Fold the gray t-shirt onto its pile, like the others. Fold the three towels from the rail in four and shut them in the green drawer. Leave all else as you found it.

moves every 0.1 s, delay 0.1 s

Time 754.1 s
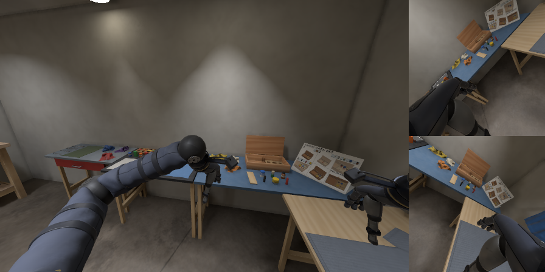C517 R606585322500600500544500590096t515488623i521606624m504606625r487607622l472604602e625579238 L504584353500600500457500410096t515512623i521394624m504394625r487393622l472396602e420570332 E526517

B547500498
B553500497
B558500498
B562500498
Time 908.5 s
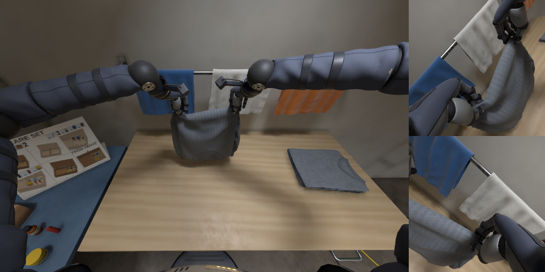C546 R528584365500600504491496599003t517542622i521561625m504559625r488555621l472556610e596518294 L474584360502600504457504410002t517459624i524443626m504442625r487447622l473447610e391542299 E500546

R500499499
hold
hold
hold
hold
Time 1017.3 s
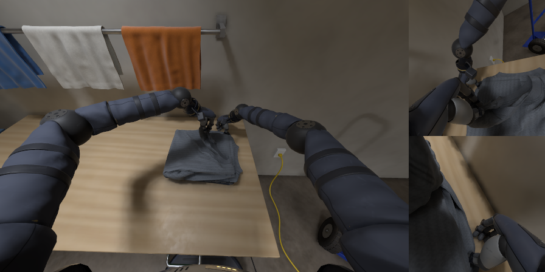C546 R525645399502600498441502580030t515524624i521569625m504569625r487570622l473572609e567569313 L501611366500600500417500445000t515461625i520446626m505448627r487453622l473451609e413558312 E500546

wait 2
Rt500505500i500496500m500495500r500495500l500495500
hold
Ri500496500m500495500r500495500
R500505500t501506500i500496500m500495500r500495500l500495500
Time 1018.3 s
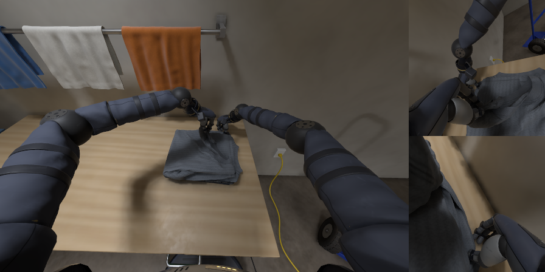C546 R525645400502600498441503580018t515528625i521561625m504559625r487560622l473562609e567569313 L501611366500600500417500445000t515461625i520446626m505448627r487453622l473451609e413558312 E500546

Ri500495500m500495500r500495500l500494500
R500504500i500495500m500495500r500494500l500494500
Ri500495500m500495500r500494500l500494500
R500505500i500495500m500495500r500494500l500494500
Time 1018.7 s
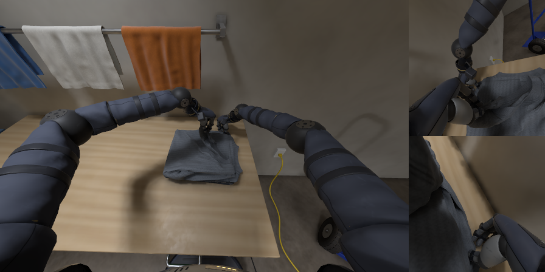C546 R525645399502600498441503580012t514527625i521556625m504553625r487553622l472555610e567569313 L501611366500600500417500445000t515461625i520446626m505448627r487453622l473451609e413558312 E500546

Ri500495500m500495500r500494500l500495500
Ri500495500m500495500
Ri500494499
Rt501511498i499496498m500498499
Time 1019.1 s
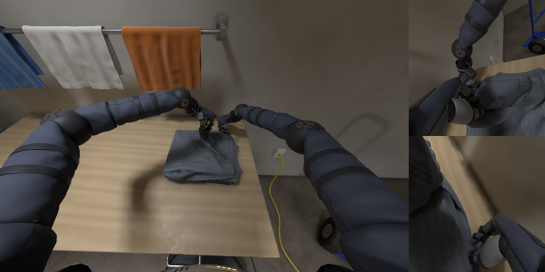C546 R525645400502600498441503580007t514527625i522551626m504547626r487547622l472550610e567569313 L501611366500600500417500445000t515461625i520446626m505448627r487453622l473451609e413558312 E500546

R500504500t503524493i498490496m500495497
Rt504535487i498487493m501493495
R500504500t504532486i498485493m501492496
Rt504531486
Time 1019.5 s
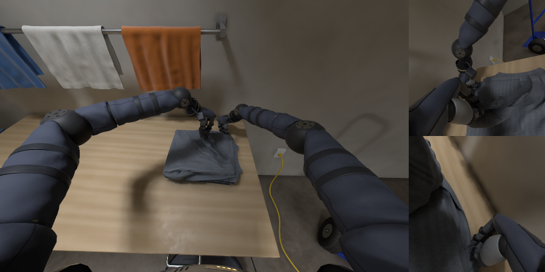C546 R525645399502600498441503580000t515534624i521548625m505546624r487547622l472549610e567569313 L501611366500600500417500445000t515461625i520446626m505448627r487453622l473451609e413558312 E500546

hold
Rt504531486i497483492
hold
Rt504532486
R500505500
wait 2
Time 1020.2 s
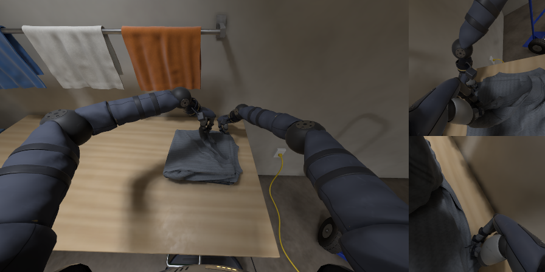C546 R525645400501600498441502580000t515535624i521547625m507546625r487547622l472549610e567569313 L501611366500600500417500445000t515461625i520446626m505448627r487453622l473451609e413558312 E500546

R500504500m498492495
hold
R500505500
Ri497482491
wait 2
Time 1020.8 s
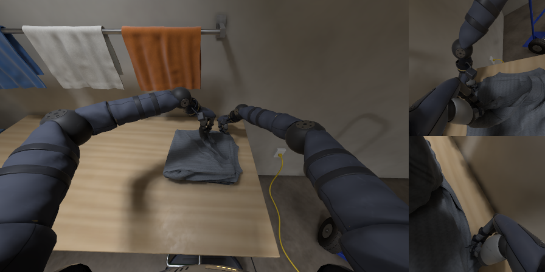C546 R525645400502600498441502580000t515535624i522547625m506546625r487547622l472549610e567569313 L501611366500600500417500445000t515461625i520446626m505448627r487453622l473451609e413558312 E500546

R500501500t504532485
R500497499i497483491
R501493499
R501489498501500501500
R501486497
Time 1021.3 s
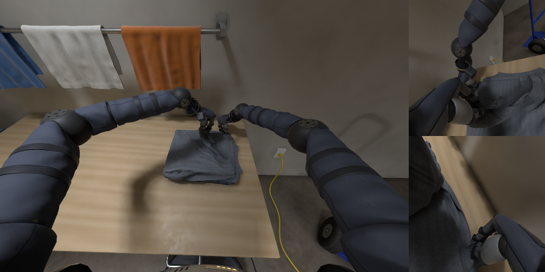C546 R525644399501600498441503580000t514536624i521548625m506546625r487547622l472549610e568567313 L501611366500600500417500445000t515461625i520446626m505448627r487453622l473451609e413558311 E500546

R501486497
R501487497500498500500
R500487496500496500500
R500487494500495501500
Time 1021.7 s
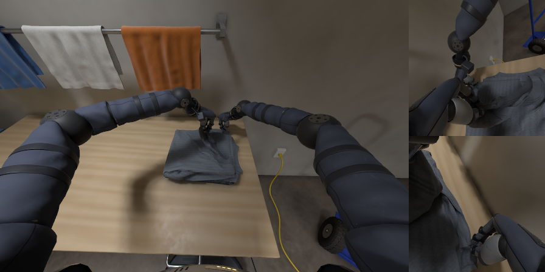C546 R525638398501600499440501580000t514537624i521548625m506546625r487547622l472549610e573563313 L501611366500600500417500445000t515461625i520446626m505448627r487453622l473451609e413558311 E500546

R501487493500494501500
R501488493501494500500
R501490493501495500500
R500492493500496501500
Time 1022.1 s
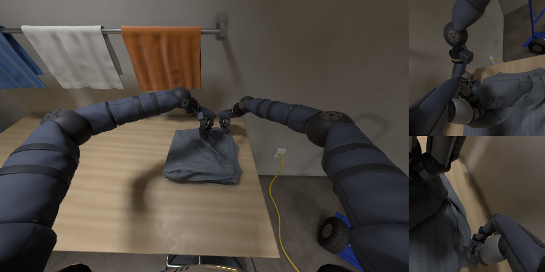C546 R525633395500600500433500575000t514537624i521548625m506546625r487547622l472549610e577560312 L501611366500600500417500445000t515461625i520446626m505448627r487453622l473451609e412558311 E500546

R501493494500497501500
R500496497500498500500
R500499499
hold
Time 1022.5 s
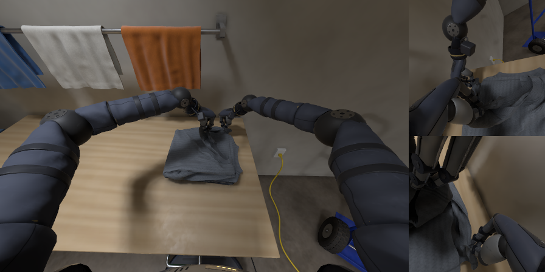C546 R525630393500600500430500571000t514537624i521548625m506546625r487547622l472549610e580558311 L501611366500600500417500445000t515461625i520446626m505448627r487453622l473451609e412558311 E500546

hold
hold
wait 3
R500495497500499501500e504496499
R501491494500497502500e508492497
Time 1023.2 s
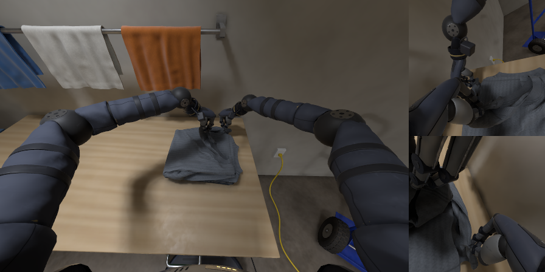C546 R525630393500600500430500571000t514537624i521548625m506546625r487547622l472549610e580559311 L501611366500600500417500445000t515461625i520446626m505448627r487453622l473451609e413558311 E500546

R502490493500497503500e511493495
R502491491500497503500e513497494
R502492490500496503500
R502493490500496503500
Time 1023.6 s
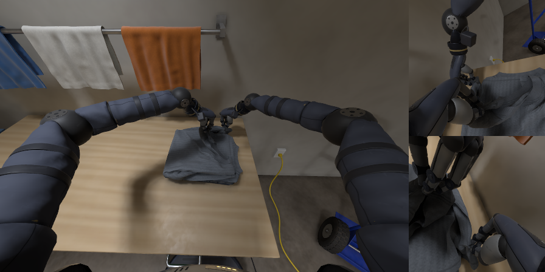C546 R526627390496600500427497568000t514537624i521548625m506546625r487547622l472549610e585557309 L501611366500600500417500445000t515461625i520446626m505448627r487453622l473451609e413558311 E500546

R502496488500496504500
R502497487500495505500
R503500486499495505500
R504502485498495506500
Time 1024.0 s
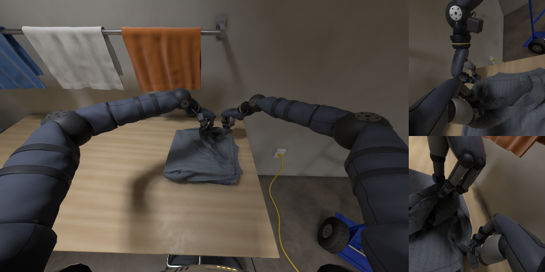C546 R526625385490600500423492563000t514537624i521548625m506546625r487547622l472549610e591558306 L501612366500600500417500445000t515461625i520446626m505448627r487453622l473451609e413558311 E500546

R504504484498495506500
R503505485498495506500
R503506486497496506500
R502507487497498505500
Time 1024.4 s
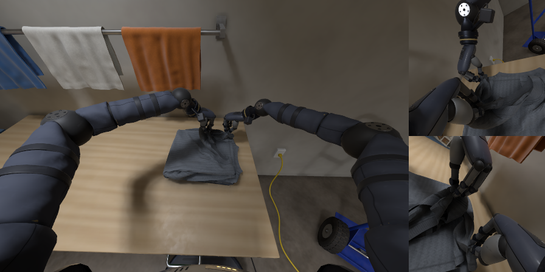C546 R528626378482598497419487558000t514537624i521548625m506546625r487547622l472549610e597563302 L501612366500600500417500445000t515461625i520446626m505448627r487453622l473451609e413558311 E500546

R501507488497499503500
R502508489496500502500
R502508491496500502500e503503498
R501509492497500502500e502503499
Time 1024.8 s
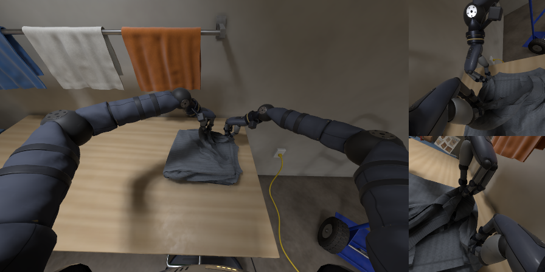C546 R528629373477597492419485557000t514537624i521548625m506546625r487547622l472549610e600566300 L501612366500600500417500445000t515461625i520446626m505448627r487453622l473451609e413558311 E500546

R501509493498500502500
R501507494498500502500
R501504496498500501500
Rt505530486
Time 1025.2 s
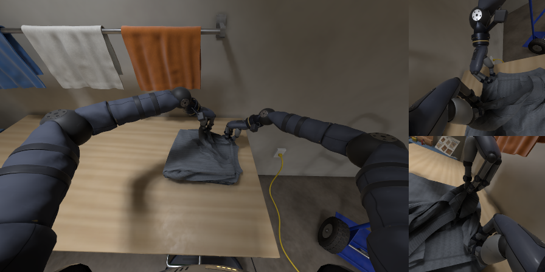C546 R529632369474596488419485557000t514537623i521548625m506546625r487547622l472549610e601567299 L501611366500600500417500445000t515461625i520446626m505448627r487453622l473451609e413558311 E500546

hold
hold
hold
R500501497t505526488i498485493m499494496r500502500l500501500
R501501495501500500500t503512496i499499499m499505499r500510501l498508501
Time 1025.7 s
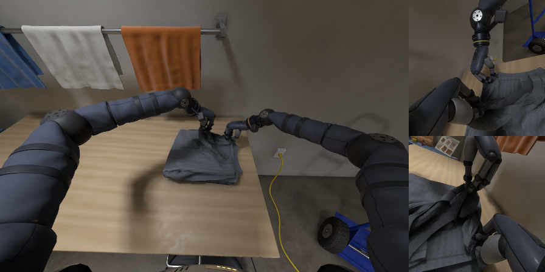C546 R529633369474596487420486558000t513538623i521548625m506547625r487547622l472549610e601568299 L501611366500600500417500445000t515461625i520446626m505448627r487453622l473451609e413558311 E500546

R502500494t502495500i500514500m499513500r500514500l500514501
R502499494t502488501i500518500m500516500r500515500l500515500
R502498495t502485501i500518499m500513499r501509499l501511499
R502498497t501490501i500510500m500511500r500509500l501505499
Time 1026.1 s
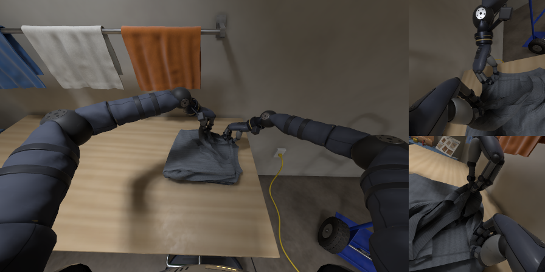C546 R529633367474596488420485558014t515532624i521562625m504560625r487561622l472563610e603567297 L501611366500600500417500445000t515461625i520446626m505448627r487453622l473451609e412558311 E500546

R502497499501500500500i500503500m500506500l501505499
R502497499t500500501m500503501
R502496499501500500500l500503500
R502495499501500500500
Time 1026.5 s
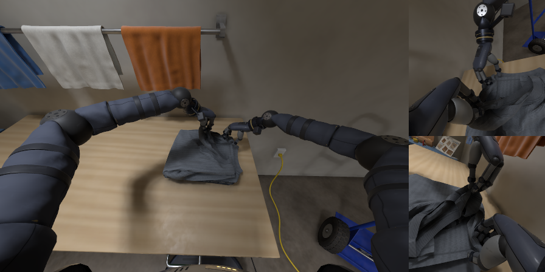C546 R530632366474596489420485557027t515526624i521568625m504568625r487568622l473569609e604567296 L501611366500600500417500445000t515461625i520446626m505448627r487453622l473451609e413558311 E500546

R503494499501500500500
R503494499501500500500
R503494499502500500500
R502494499
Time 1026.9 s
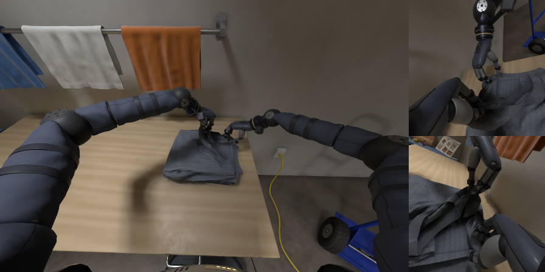C546 R532629366474596491420484557027t515526625i521568625m504568625r487568622l472570609e606565295 L501611366500600500417500445000t515461625i520446626m505448627r487453622l473451609e413558311 E500546

R502493500501500500500
R503493500501500500500
R502495500
hold
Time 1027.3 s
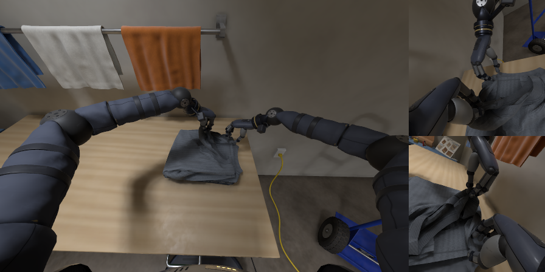C546 R533626366474596493420482557027t515526625i521568625m504568625r487568622l472570609e608564294 L501611366500600500417500445000t515461625i520446626m505448627r487453622l473451609e413558311 E500546

hold
hold
R507498501501501498500
R516495502502501496500
R522493503503501495500e507488496
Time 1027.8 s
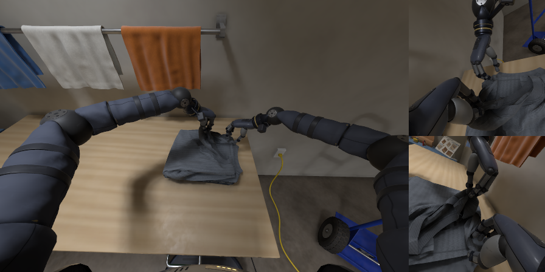C546 R534626366475597493420483557027t515526625i521568625m504568625r487568622l472570609e608563293 L501611366500600500417500445000t515461625i520446626m505448627r487453622l473451609e413558311 E500546

R524493504504501494500
R526492505504501493500
R528492505504501493500
R528491505504501493500
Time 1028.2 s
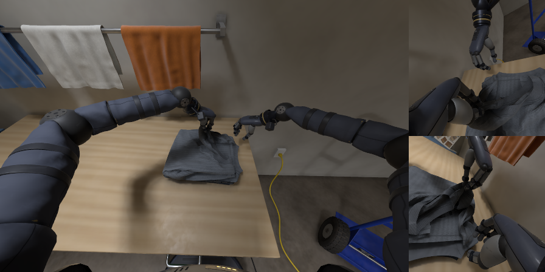C546 R545622368483599499419487558027t515526625i521568625m504568625r487568622l472570609e612558291 L501610366500600500417500445000t515461625i520446626m505448627r487453622l473451609e413558311 E500546

R528492505504501493500
R527492505504502493500e507489493
R525493504504502493500
R521493504503501494500
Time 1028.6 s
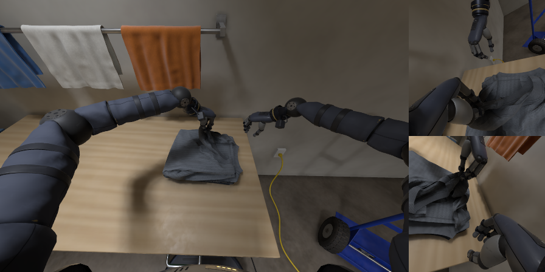C546 R557619370494600505420492559027t515526625i521568625m504568625r487568622l472570609e615555287 L501611366500600500417500445000t515461625i520446626m505448627r487453622l473451609e412558311 E500546

R518495503502500496500
R511497502502500498500
R503499501
R500499500500500499500
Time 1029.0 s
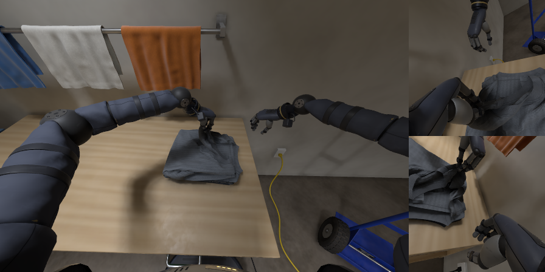C546 R565617372500600509420495559027t515526625i521568625m504568625r487568622l472570609e617553285 L501611366500600500417500445000t515461625i520446626m505448627r487453622l473451609e412558311 E500546

hold
R499500500
hold
hold
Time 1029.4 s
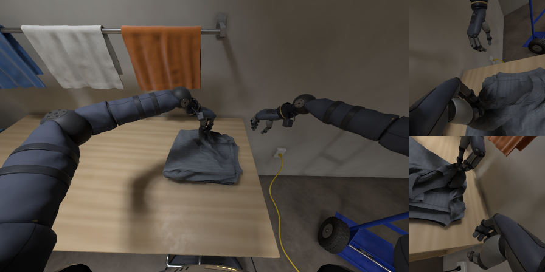C546 R565617372501600509420495559027t515526625i521568625m504568625r487568622l472570609e617553285 L501611366500600500417500445000t515461625i520446626m505448627r487453622l473451609e413558311 E500546

L504500501
L507500502500499500500
L510500503
L511500504500499500500
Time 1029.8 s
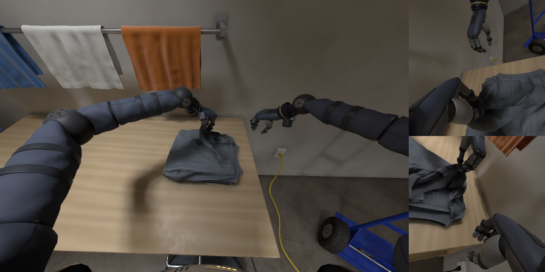C546 R565617372501600509420495559027t515526625i521568625m504568625r487568622l472570609e617553285 L502611366500600500417500444000t515461625i520446626m505448627r487453622l473451609e414558312 E500546

L512501504e511498503
L511502505500499500500e513498504
L512502505501498500500e512501503
L513503505e513501503
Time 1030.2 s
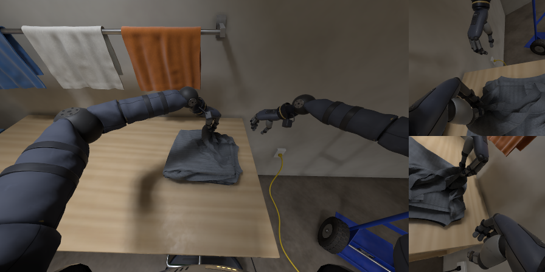C546 R565617372501600509420495559027t515526625i521568625m504568625r487568622l472570609e617553285 L507611368500600500418500443000t515461625i520446626m505448627r487453622l473451609e419558313 E500546

L514503505500499499500
L513503505500499499500
L513504506500498500500
L514504506500498501500
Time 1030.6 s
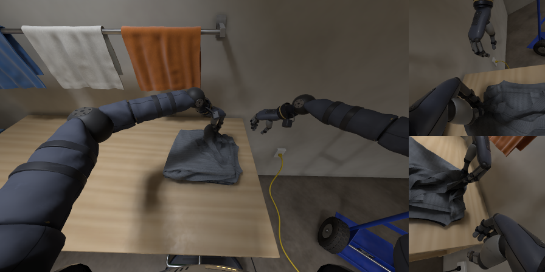C546 R565617372501600509420495559027t515526625i521568625m504568625r487568622l472570609e617553285 L513613370501600500419500441000t515461625i520446626m505448627r487453622l473451609e425559315 E500546

L514505506500498501500
L514506506499498501500
L513508507499498501500
L513509507499498501500
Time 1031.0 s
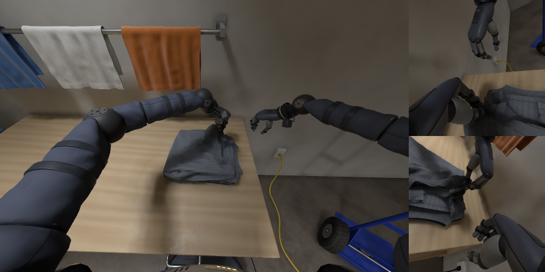C546 R565617372501600509420495559027t515526625i521568625m504568625r487568622l472570609e617553285 L519615373499600499421499439000t515461625i520446626m505448627r487453622l473451609e434560316 E500546

L512510507500498501500
L512510506500498501500
L512510506499498501500
L511510506499498501500
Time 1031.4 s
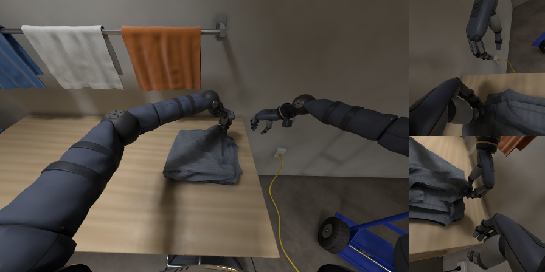C546 R565617372501600509420495559027t515526625i521568625m504568625r487568622l472570609e617553285 L525620376497600498423496437000t515461625i520446626m505448627r487453622l473451609e443562316 E500546

L510510505500498501500
L510509504500498501500
L509509504500498501500
L508509504499498501500
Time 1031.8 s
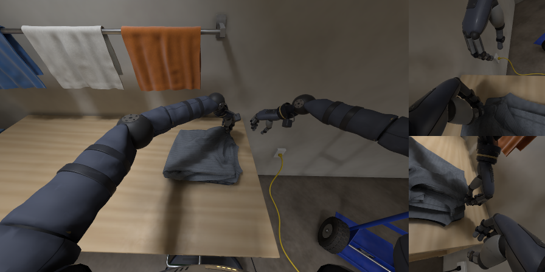C546 R565617372501600509420495559027t515526625i521568625m504568625r487568622l472570609e617553285 L529624378496600496425494434000t515461625i520446626m505448627r487453622l473451609e452565315 E500546

L508509504499498501500
L507508504500498501500
L506507503
L505507502500499500500
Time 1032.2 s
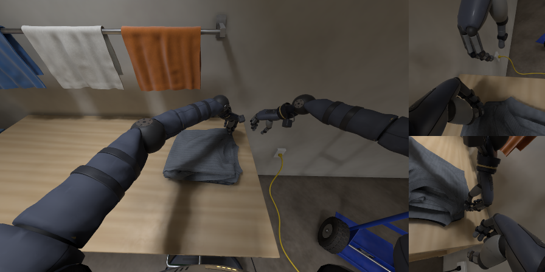C546 R565617372501600509420495559027t515526625i521568625m504568625r487568622l472570609e617553285 L533628380494600494427492432000t515461625i520446626m505448627r487453622l473451609e460567313 E500546

L504504501499499500500
hold
L500500500
hold
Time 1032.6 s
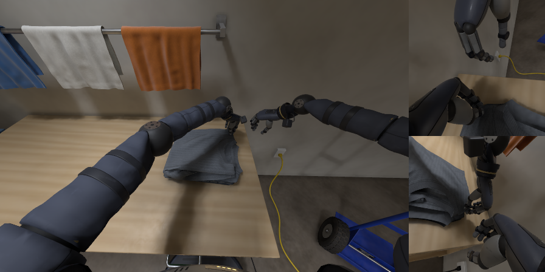C546 R565617372501600509420495559027t515526625i521568625m504568625r487568622l472570609e617553285 L534630381494600493428491432000t515461625i520446626m505448627r487453622l473451609e464568311 E500546

hold
hold
L500502500501500501500t504468485i500518492m500511494r500498500l499498500
L500504500t502485493i501504498m499500497r499490501l499492501
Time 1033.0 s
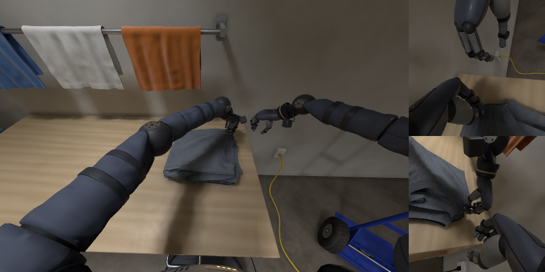C546 R565617372501600509420495559027t515526625i521568625m504568625r487568622l472570609e617553285 L534630381494600494428491432000t515461625i520446626m505448627r487453622l473451609e464568311 E500546

L501502500501500499500t501506498i502490500m499486500r500485501l498485501
L501499500502500498500t501513499i503487499m500488499r500485500l500484500
L500498500502500498500t500516500i502486499m501487499r501491499
L500497500502500498500t500511501i501492499r501492499l501494499
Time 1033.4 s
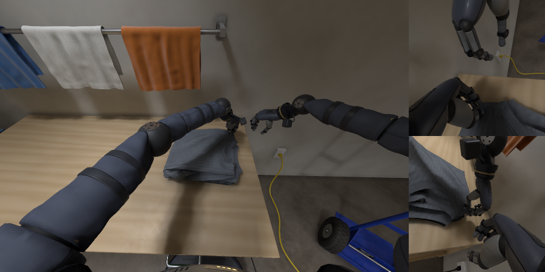C546 R565617372501600509420495559027t515526625i521568625m504568625r487568622l472570609e617553285 L534631381495600496428493431010t515464623i521439626m504438626r487440623l471438610e463569312 E500546

L500496500t500504501i500498500m500497500l501496499
L500496500502500499500t500500501r500497500
L500496500502500498500t500499500
L499496499501500498500e492495503
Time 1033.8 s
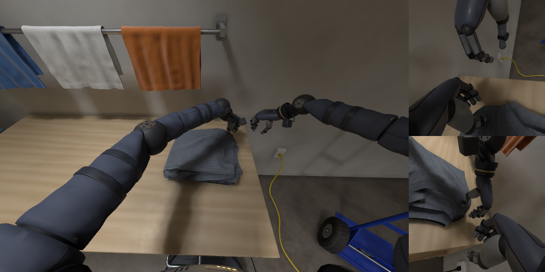C546 R565617372501600509420495559027t515526625i521568625m504568625r487568622l472570609e617553285 L535629381497600499427497431028t515475625i521432625m504432626r488432622l473431609e460568313 E500546

L499495499501500498500
L500493499
L499493499502500499500
L499493499502500498500
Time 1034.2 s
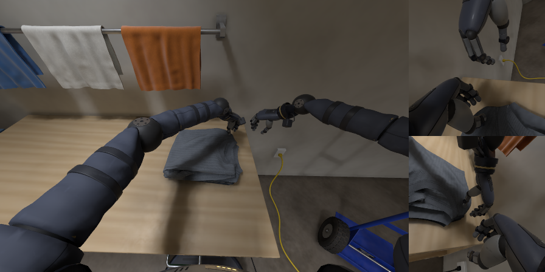C546 R565617372501600509420495559027t515526625i521568625m504568625r487568622l472570609e617553285 L535627381500600500427500431027t515474624i521433625m504433626r488432622l473430609e457566314 E500546

L499493499501500498500
L499492499501500499500
L500495499501500499500
L500498499
